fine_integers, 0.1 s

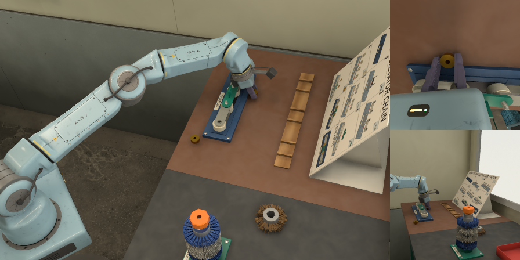R 828 33 20, 26 -20 -94, -60 -80 0, 27. Base. Camera 245 -832 1056, 26 61 -75, 87 -49 -10
82783,3263,1985,28427,-9444,4801,2696,0,0,0

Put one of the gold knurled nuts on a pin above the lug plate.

82787,3265,3213,28430,-9440,4806,0,3,3,0
